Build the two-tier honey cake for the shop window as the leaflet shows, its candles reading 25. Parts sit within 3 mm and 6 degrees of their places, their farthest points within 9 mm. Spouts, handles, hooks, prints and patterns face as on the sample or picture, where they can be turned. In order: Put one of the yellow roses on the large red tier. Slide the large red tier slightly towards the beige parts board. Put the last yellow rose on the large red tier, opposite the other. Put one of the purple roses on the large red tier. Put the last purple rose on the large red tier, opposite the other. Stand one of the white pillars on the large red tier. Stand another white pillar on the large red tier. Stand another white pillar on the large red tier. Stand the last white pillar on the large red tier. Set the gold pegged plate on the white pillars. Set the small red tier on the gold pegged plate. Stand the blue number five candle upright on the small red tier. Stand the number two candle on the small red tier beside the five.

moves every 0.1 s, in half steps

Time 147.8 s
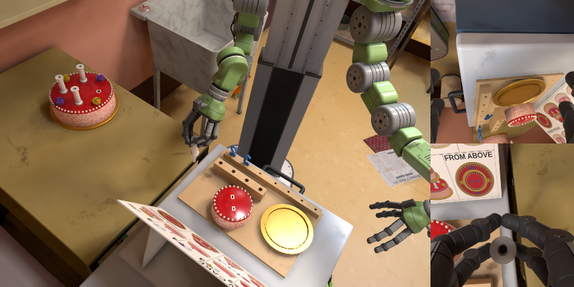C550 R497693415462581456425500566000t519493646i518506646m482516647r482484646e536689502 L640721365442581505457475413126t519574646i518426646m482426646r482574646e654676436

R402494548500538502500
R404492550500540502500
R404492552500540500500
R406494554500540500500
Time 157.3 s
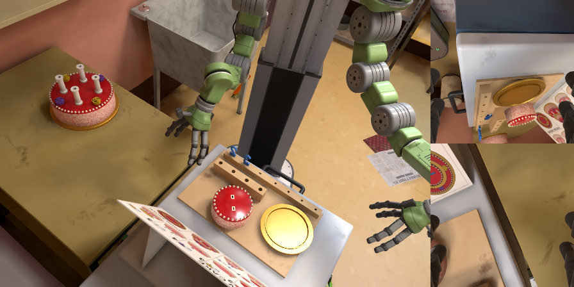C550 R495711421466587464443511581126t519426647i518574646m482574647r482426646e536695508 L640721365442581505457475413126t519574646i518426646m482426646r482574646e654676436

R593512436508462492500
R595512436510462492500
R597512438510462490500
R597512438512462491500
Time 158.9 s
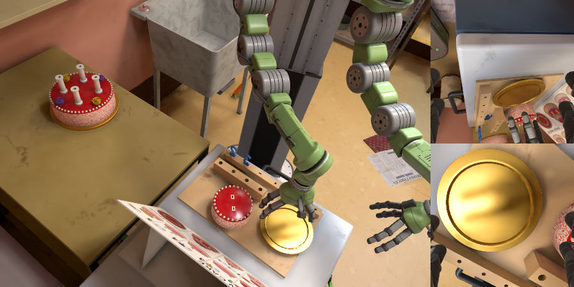C550 R575725375500600498400500500126t519426647i518574646m482574647r482426646e556666453 L640721365442581505458475413126t519574646i518426646m482426646r482574646e654676436

R535546486506488500500
R514538497502494500500
R502522504
R498506504
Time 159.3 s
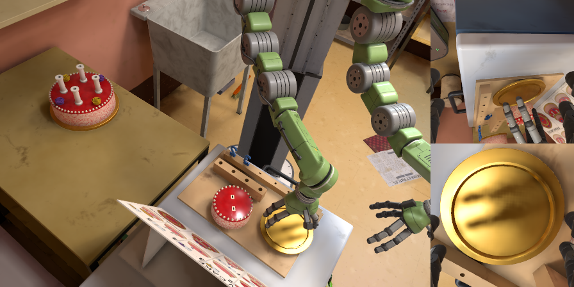C550 R579732373499600500400499495126t519426647i518574646m482574647r482426646e559663448 L640721365442581505457475413126t519574646i518426646m482426646r482574646e654676436

hold
hold
hold
hold
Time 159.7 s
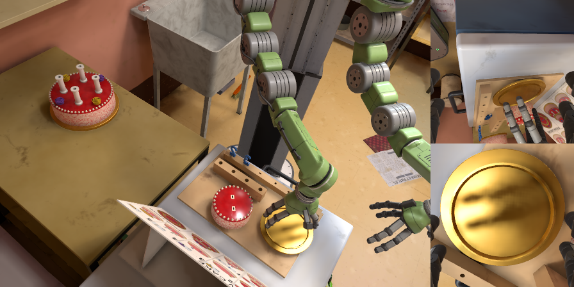C550 R579732373500600500400500495126t519426647i518574646m482574647r482426646e559663448 L640721365442581505457475413126t519574646i518426646m482426646r482574646e654676436

hold
R496498506
hold
hold
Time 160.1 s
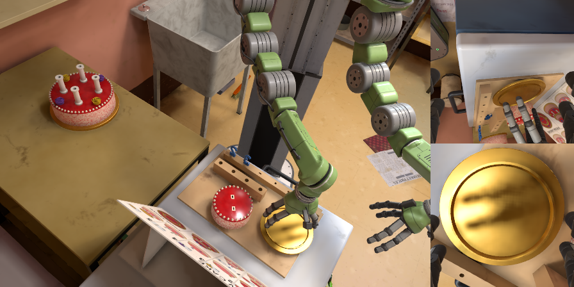C550 R579732374500600500400500495126t519426647i518574646m482574647r482426646e559664449 L640721365442581505457475413126t519574646i518426646m482426646r482574646e654676436

hold
Rr500499500
Rt500496497i500505498m500505498r500495498
Rt500486492i500514493m500514493r500486493
Rt500478485i500523486m500523486r500478486
Rt500478483i500523484m500524484r500477484
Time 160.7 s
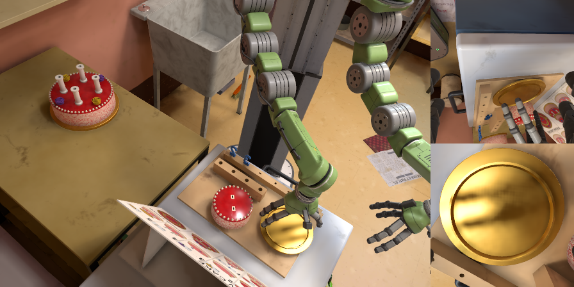C550 R579732373500600500400500495126t519409636i518590638m482590638r482410638e559664449 L640721365442581505457475413126t519574646i518426646m482426646r482574646e654676436

Ri500516488r500483488
hold
hold
hold
R498510502
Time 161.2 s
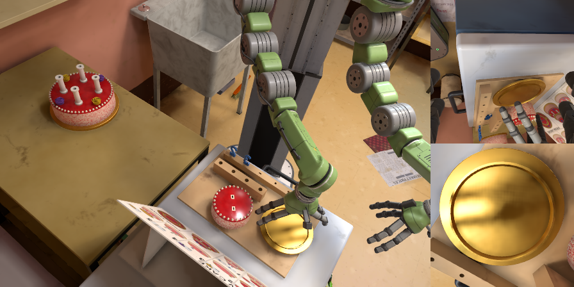C550 R579732373500600500400500495126t519399627i518602629m482602629r482397628e559664449 L640721365442581505457475413126t519574646i518426646m482426646r482574646e654676436

R498526498500502498500
R498544498
R498554498
R496550502
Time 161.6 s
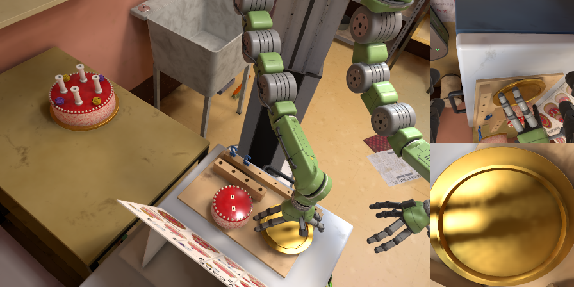C550 R579742372500600501400500496126t519399627i518602629m482602629r482397628e559664446 L640721365442581505457475413126t519574646i518426646m482426646r482574646e654676436

R498536504
R498518504
R498504506
hold
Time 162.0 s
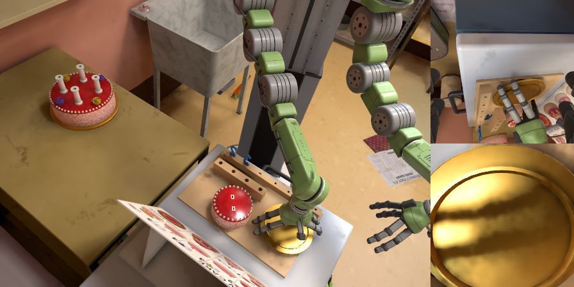C550 R579745372500600500400500496126t519399627i518602629m482602629r482397628e559663445 L640721365442581505457475413126t519574646i518426646m482426646r482574646e654676436

Rt500503502i500497502m500497502r500504502
Rt500505505i500494504m500494504r500506504
Rt500505505m500495503
Rt500505504i500494503m500495502r500506503
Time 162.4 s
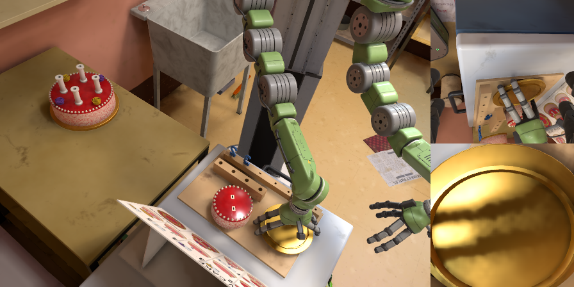C550 R578746372500600500400500496126t519404632i518597632m482597632r482403632e559663445 L640721365442581505457475413126t519574646i518426646m482426646r482574646e654676436

Rt500507505i500495503m500495502r500506503
Rt500506505i500495503m500495503r500505503
Ri500495504m500494504r500505504
Rt500498499m500499501r500505504
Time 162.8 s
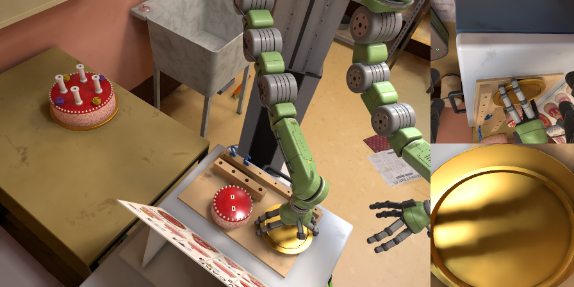C550 R579745372501600500400501496126t519409636i518592635m482592635r482408635e559663445 L640721365442581505457475413126t519574646i518426646m482426646r482574646e654676436

Rt500501500i500501499r500500499
Rt500508504i500493503m500492504r500507503
Rt500514508i500484508m500483509r500517508
Rt500517509i500476511m500475511r500524511
R498496506i500477510
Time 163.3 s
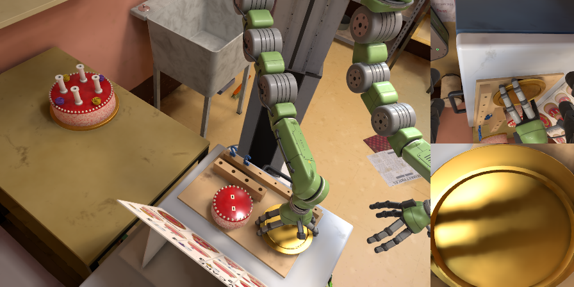C550 R579745372501600500400501496126t519411637i518590636m482591636r482411636e559663445 L640721365442581505457475413126t519574646i518426646m482426646r482574646e654676436

R498486508t499515507
R498466506
R498434504
R496406506
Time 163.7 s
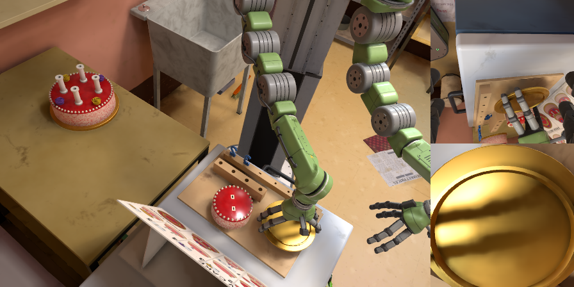C550 R579736372501600500400501496126t519411637i518590636m482590636r482411637e559664447 L640721365442581506457475413126t519574646i518426646m482426646r482574646e654676436

R489392513
R479386517
R463398528
R454418536
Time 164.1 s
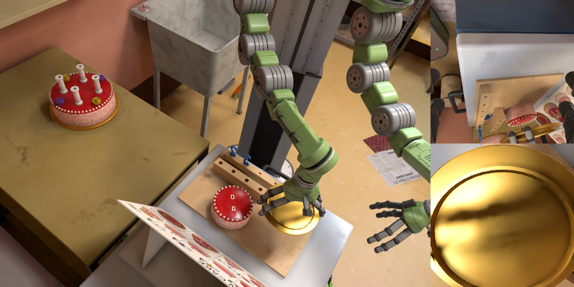C550 R573715376501600499400501496126t519411637i518590636m482590636r482411637e556661451 L640721365442581506457475413126t519574646i518426646m482426646r482574646e654676436

R455444532
R467462523
R483480513t499513506i500477510m500476510
hold
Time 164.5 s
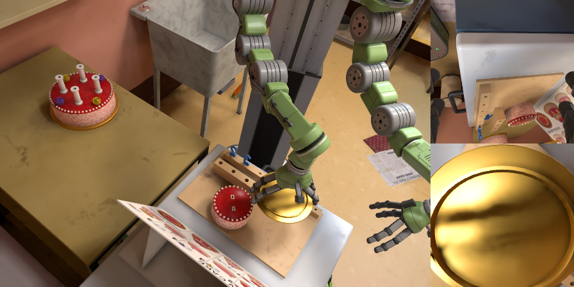C550 R568709379501600500400501496126t519411637i518590636m482590636r482411637e553659455 L639720365442581505457475413126t519574646i518426646m482426646r482574646e654676436

hold
hold
R484496511500502500500
R469494517500506500500
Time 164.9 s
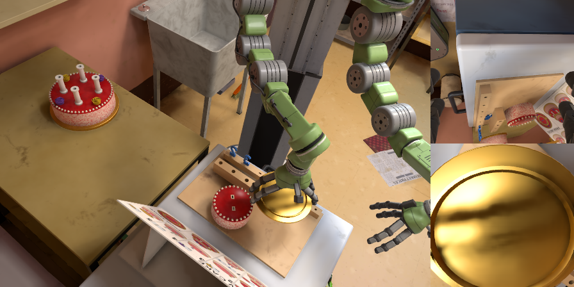C550 R566709380500600500400500497126t519411637i518589636m482590636r482411636e552659455 L640721365442581506457475413126t519574646i518426646m482426646r482574646e654676436

R443490527500512500500
R423488535500516500500
R406486544500520500500
R398486549500520502500
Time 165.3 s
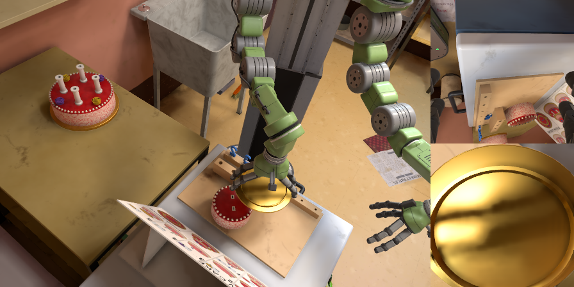C550 R550706387501600499400501509126t519411637i518589636m482590636r482411636e545662461 L640721365442581506457475413126t519574646i518426646m482426646r482574646e654676436

R394486551500522502500
R394488553502522500500
R394488553502524500500
R394488555502524500500
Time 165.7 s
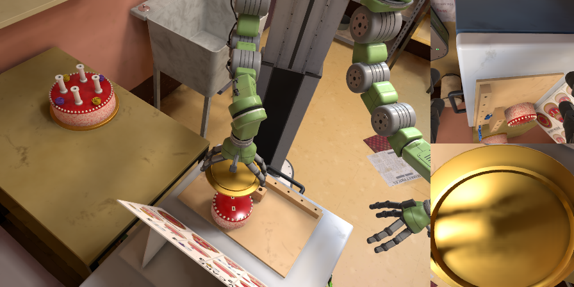C550 R529704397501600499403501525126t519411637i518589636m482590636r482411636e536663471 L640721365442581506457475413126t519574646i518426646m482426646r482574646e654676436

R394490557502522502500
R394490559502522502500
R394492559502524502500
R394492559500524500500
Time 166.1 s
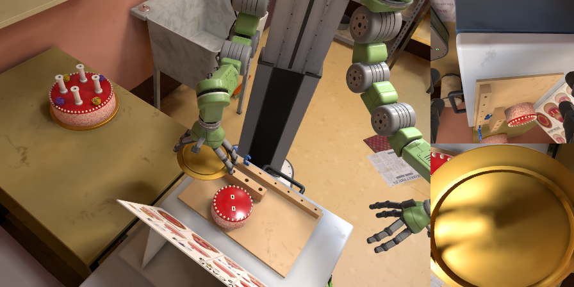C550 R507702408500600499409500541126t519411637i518589636m482590636r482411636e529662479 L640721365442581505457475413126t519574646i518426646m482426646r482574646e654676436

R397494561500522500500
R399492563502522502500
R401494564502524502500t498512506i501476510m501477510r501523510e465506522
R401494564500524502500e465512518 Le500496496
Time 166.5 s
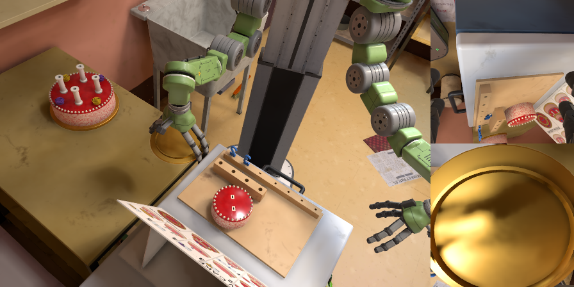C550 R486701420500600499417501555126t519410637i518589636m482590636r482411636e522662485 L639721365442581505458475413126t519574646i518426646m482426646r482574646e654676436

R401496564500522500500
R403492564502522500500
R403496568502522502500
R405494570500524502500
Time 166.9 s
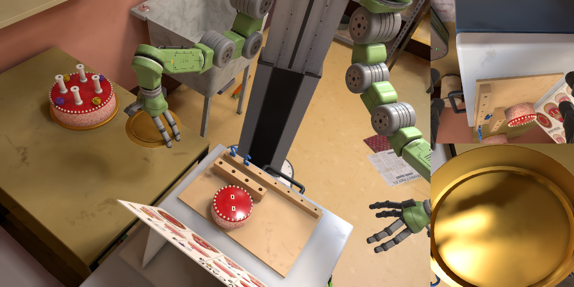C550 R465701433500600500427500568126t518410637i518589636m482590636r482411636e514662489 L639720365442581505457475413126t519574646i518426646m482426646r482574646e654676436

R407496570500524502500
R407496570500522502500
R407494570500522502500
R409494572502522500500
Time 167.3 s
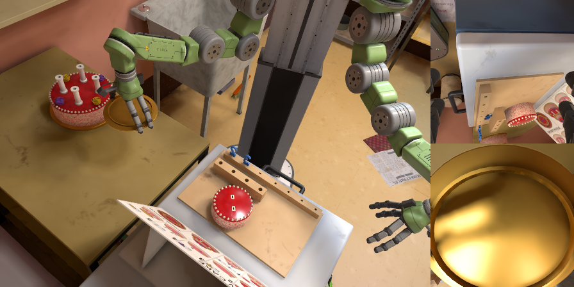C550 R446700448500600499439501579126t518410637i518589636m482590636r482411636e505661492 L639720365442581505457475413126t519574646i518426646m482426646r482574646e654676436

R411494574502522500500
R411494574500522502500
R411494576500524502500e449480520 Le500502498
R413494576500524502500
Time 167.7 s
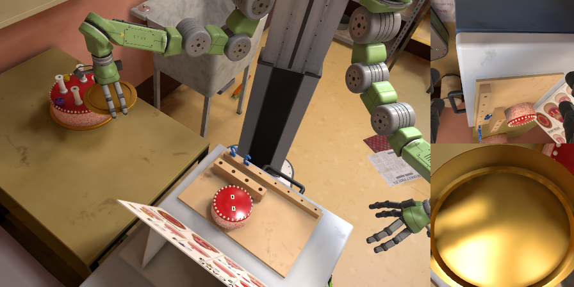C550 R427699463501600500453500588126t518410637i518589636m482590636r482411636e494658496 L639720365442581505457475413126t519574646i518426646m482426646r482574646e654676436

R415494578500522502500
R415494578500522502500
R415492580500522504500
R417494580500522502500
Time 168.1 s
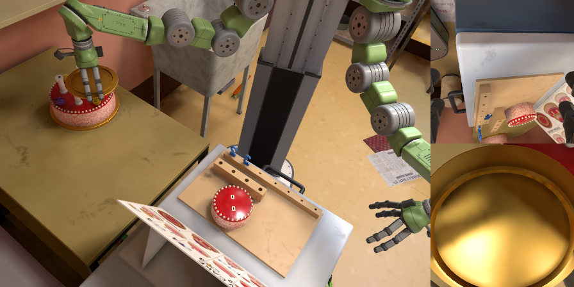C550 R408699479500600500468500595126t518410637i518589636m482590636r482411636e482654501 L639720365442581505457475413126t519574646i518426646m482426646r482574646e654676436

R417494580500522502500
R419496580500522502500t499511505r500524510
R433510569500520504500
R448526556500516504500
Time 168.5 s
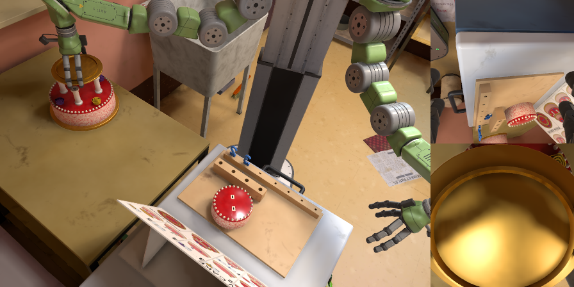C550 R393700494501600500483500598126t518410636i518589637m482590636r482411636e468649507 L639720366442581505457475413126t519574646i518426646m482426646r482574646e654676436

R469534531
R489530513
R500518500500500502500
hold
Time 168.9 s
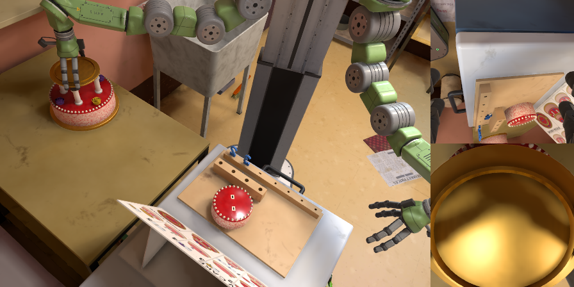C550 R389706497500600500485500599126t518410636i518589637m482590636r482411636e465651509 L639720365442581505457475413126t519574646i518426646m482426646r482574646e654676436

R504498500
hold
R504500502t500515507i500471511m500473511r500529511
R504506500t500520508i500463512m500465512r500538512
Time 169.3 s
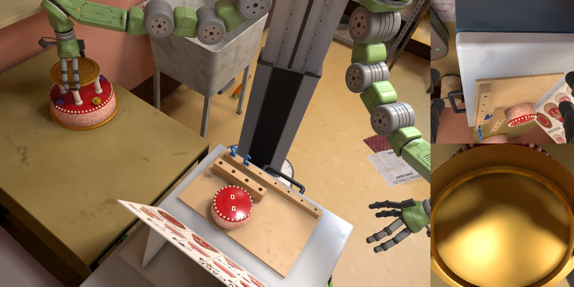C550 R389706497500600500485500599126t519410636i518589637m482589636r482411636e466651509 L639720365442581505457475413126t519574646i518426646m482426646r482574646e654676436

R508516500500500498500i500461512m500463512r500539512
R506520500t499521509
R504518500r500539512
R502516502
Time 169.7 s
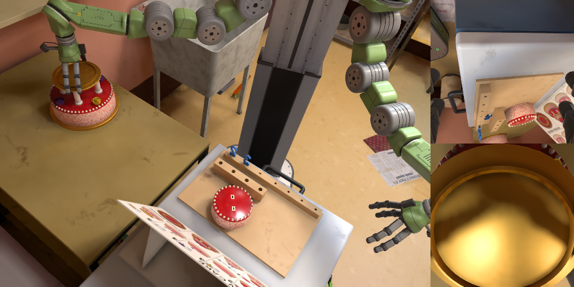C550 R390710496501600500485500599126t519411636i518588637m482589636r482411636e466653509 L639720365442581505457475413126t519574646i518426646m482426646r482574646e654676436

R504518502
R504522502
R504522500
R504524500500500498500
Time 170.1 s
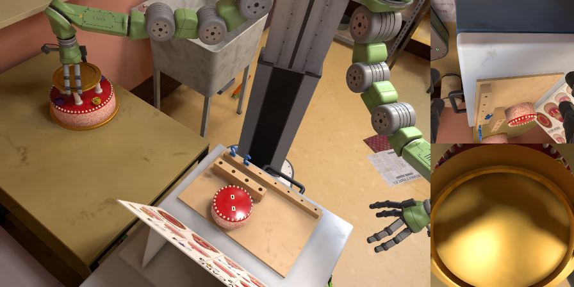C550 R390712497500600500485500599126t519411636i518589637m482589636r482411636e466655509 L640720366442581505457475413126t519574646i518426646m482426646r482574646e654676436

hold
hold
R504518502t499526510i500465512r500537512
R504512502t499519509i500474511m500473511r500527511
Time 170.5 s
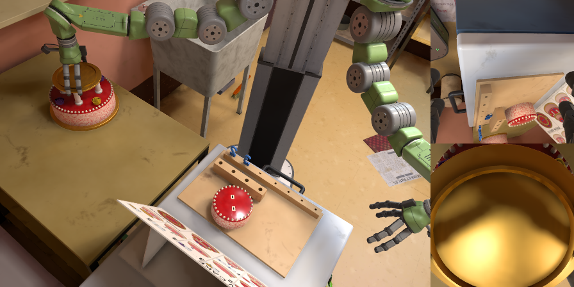C550 R390712497500600500485500599126t519411636i518589637m482589636r482411636e465655509 L640721365442581505457475413126t519574646i518426646m482426646r482574646e654676436

R504508502t500506504i500491505m500491505r500509505
R504502502t500499500i500501500m500501500r500499500
Rt500498498i500501499m500501499r500498499
Rt500498498i500501499m500501499r500498499
